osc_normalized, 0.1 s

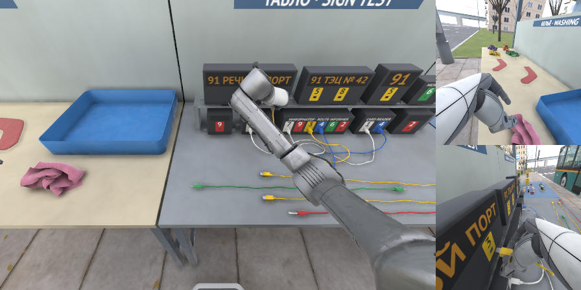R 799 -228 1007, 62 0 -78, -5 -100 -5, 4, tips 17 36 122, 19 64 124, 7 49 68, -12 47 60. L 447 640 1045, 65 0 -76, 0 -100 0, 15, tips 15 -28 134, 16 -73 136, 7 -47 80, -11 -43 71. Base. Head 0 46. Camera 135 2 1435, 69 0 -72, 0 -100 0

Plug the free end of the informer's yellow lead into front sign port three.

[0.006, -0.001, -0.003, 0.000, 0.000, 0.000, 1.00, 0.000, 0.000, 0.000, 0.000, 0.000, 0.000, 0.000, 0.000, 0.000, 0.000, 0.000, 0.000, 0.000, 0.000, 0.000, 0.000, 0.000, 0.000, 0.70, 0.000, 0.000, 0.000, 0.000, 0.000, 0.000, 0.000, 0.000, 0.000, 0.000, 0.000, 0.000, 0.000, 0.000, 0.000, 0.000, 0.000]
